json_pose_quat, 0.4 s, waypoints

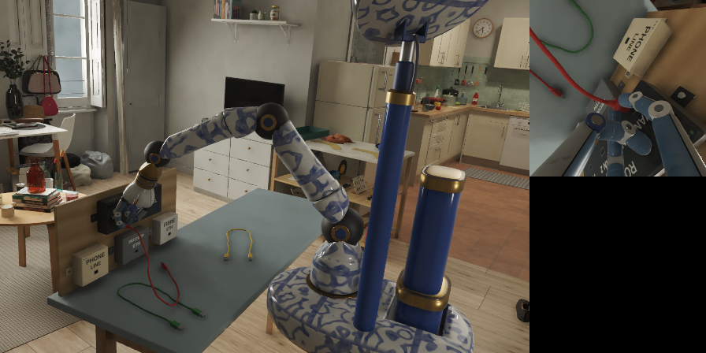R 664 157 183, 42 4 -91, 91 0 42, 20, tips 0 29 102, 13 2 147, -12 1 146. Base. Camera -214 1099 710, 41 -87 -27, -89 -44 8
{"arm": {"position": [0.664, 0.157, 0.183], "rotation": [0.136, 0.688, 0.693, 0.166], "gripper": 0.020, "thumb": [0.000, 0.029, 0.102], "index": [0.013, 0.002, 0.147], "middle": [-0.012, 0.001, 0.146]}, "base": [0.000, 0.000, 0.000]}

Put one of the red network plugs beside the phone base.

{"arm": {"rotation": [0.137, 0.688, 0.693, 0.167], "gripper": 0.025, "index": [0.003, 0.014, 0.145], "middle": [-0.006, 0.017, 0.146]}, "base": [0.000, 0.000, -0.001]}
